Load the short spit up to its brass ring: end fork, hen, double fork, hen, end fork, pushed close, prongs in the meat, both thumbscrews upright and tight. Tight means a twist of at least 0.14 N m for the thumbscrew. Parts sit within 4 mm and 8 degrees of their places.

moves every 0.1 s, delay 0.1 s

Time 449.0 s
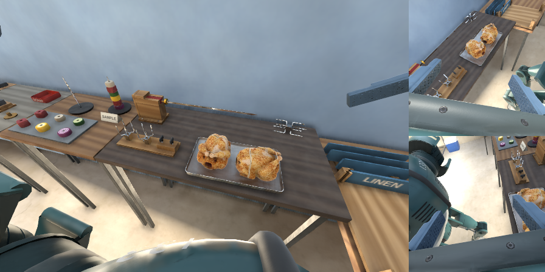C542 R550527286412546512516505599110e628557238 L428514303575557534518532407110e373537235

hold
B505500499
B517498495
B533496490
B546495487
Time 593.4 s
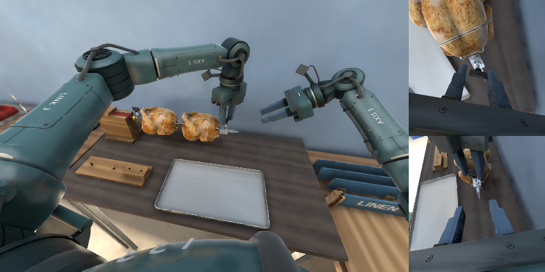C542 R547574355420557517520500598040e597565275 L519581360500600501567499574032e451530330

L500500500500449500500
L500500500500468500500
L500500500
hold
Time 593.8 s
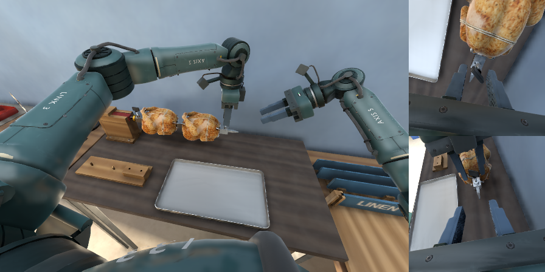C542 R547574355420557517520500598040e597565275 L520581360500600501506499600032e451529330

L500500500500500500468
hold
hold
hold
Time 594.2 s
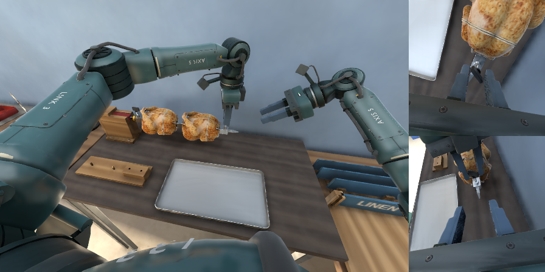C542 R547574355420557517521500598040e597565275 L520581360500600501505499600023e451529330

hold
hold
hold
hold
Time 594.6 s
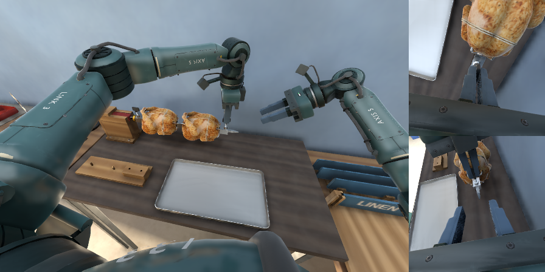C542 R547574355420557517521500598040e597565275 L520581360500600501505499600005e451529330

L500500500500522500500
L500500500500544500500
L500500500500553500500
L500500500500553501500
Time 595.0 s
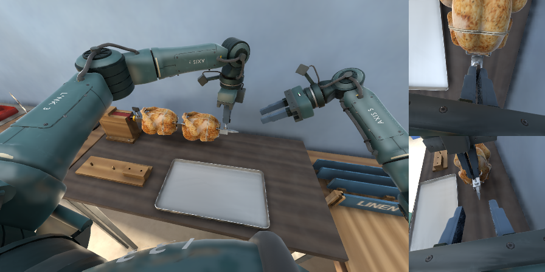C542 R547574355420557517521500598040e597565275 L520581360500600501544499590005e451530330

L500500500500554501500
L500500500499554500500
L500500500499554500500
L500500499500554500500
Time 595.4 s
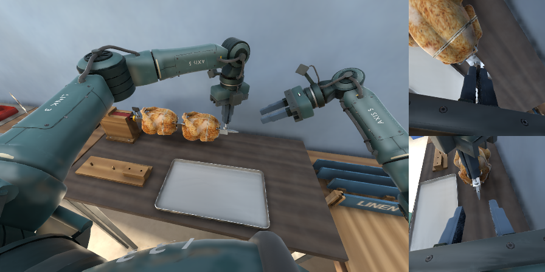C542 R547574355420557517521500598040e597565275 L520581360500600500595500531005e451531330

L500500499500554500500
L500500499500554501500
L500500499500554501500
L499500499499554501500
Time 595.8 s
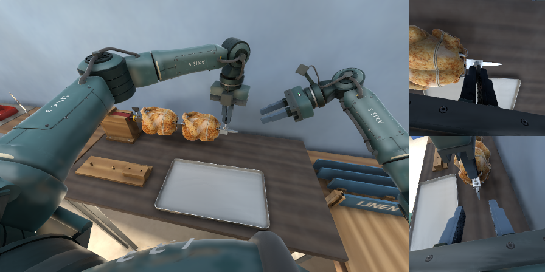C542 R547574355420557517520500598040e597565275 L520581360500600501589501455005e451532330

L499500500499554500500
L499500500499554501500
L499500500500553501500
L499501500500554501500
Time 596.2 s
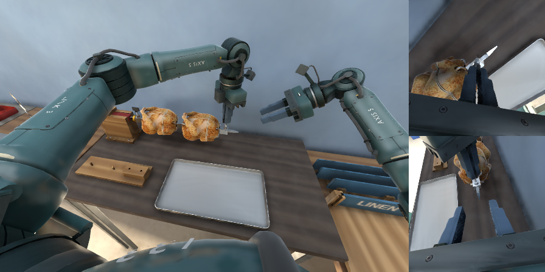C542 R547574355420557517521500598040e597565275 L520581360500600501530501405005e451532330

L499500500499554500500e500498500
L499500500499554501500
L499500500500554501500
L499501500500553501500
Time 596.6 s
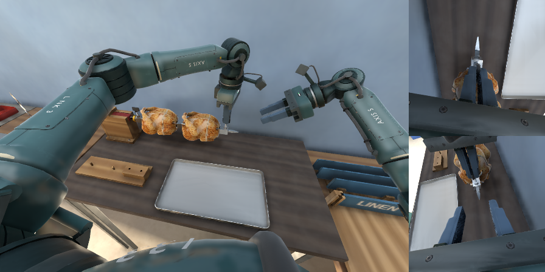C542 R547574355420557517520500598040e597565275 L520581360500600501453501412005e451532330

L499500500500554500500
L499500500500554500500
L499501500500554501500
L500501500500553501500
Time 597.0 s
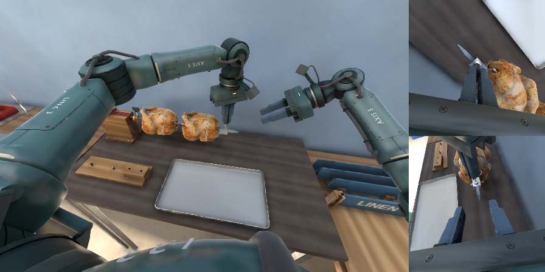C542 R547574355420557517521500598040e597565275 L520581360501600501404501471005e451533330

L500501500500554501500
L500500500500550501527
L500500500500532500500
L500500500
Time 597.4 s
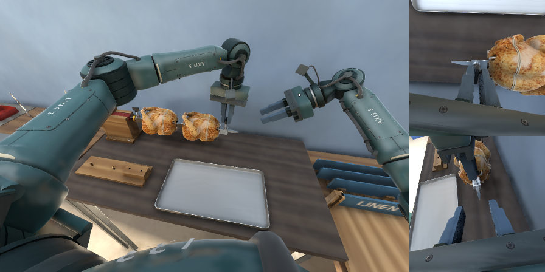C542 R547574355420557517521500598040e597565275 L520581360500600501410499543014e451534330

hold
hold
hold
L500500500500496500500
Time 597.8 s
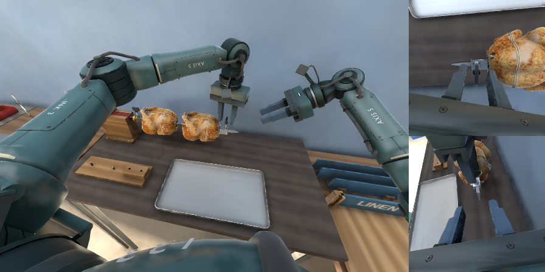C542 R547574355420557517521500598040e597565275 L519581360500600501412500547032e451534330

L500500500500477500500
L500500500500457500500
L500500500500447500500
L500500500500445500500
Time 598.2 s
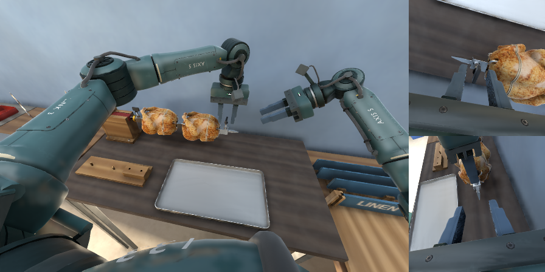C542 R547574355420557517520500598040e597565275 L519581360500600501400500506032e451534330

L500500500500445500500
L500500500500445500500
L500500500500444500500e499494499
L500500500501444500500
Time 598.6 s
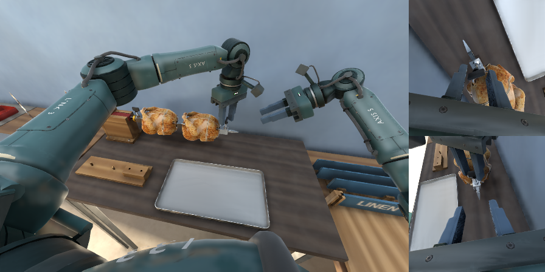C542 R547574355420557517520500598040e597565275 L520581360500600500427500431032e451534330

L500499501501445499500
L500500500500445499500
L500500500500445500500
L500500500500448500500
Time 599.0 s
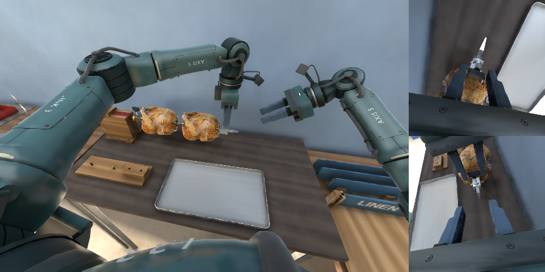C542 R547574355420557517521500598040e597565275 L520581360500600500500500400032e451532330

L500500500500467500500
L500500500500488500500
hold
L500500500500500500468
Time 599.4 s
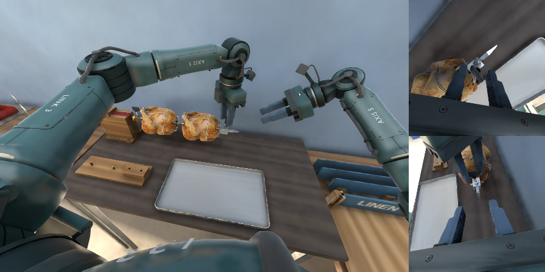C542 R547574355420557517520500598040e597565275 L520581360500600500539500408032e451531330

hold
hold
hold
hold
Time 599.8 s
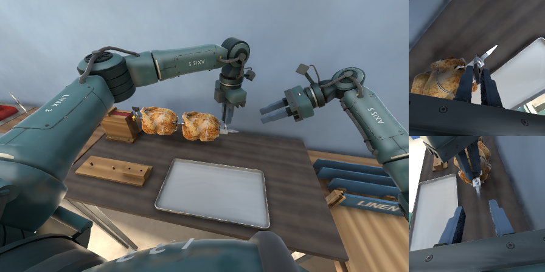C542 R547574355420557517520500598040e597565275 L519581360500600500539500408009e451531330

hold
hold
hold
L500500500500508500500
L500500500500516500500
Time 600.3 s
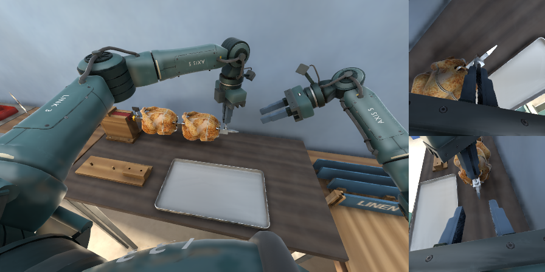C542 R547574355420557517520500598040e597565275 L519581360500600500539500408005e451531330

L500500500500518500500
L500500500500517500500
L500500500500516500500
L500500500500516500500
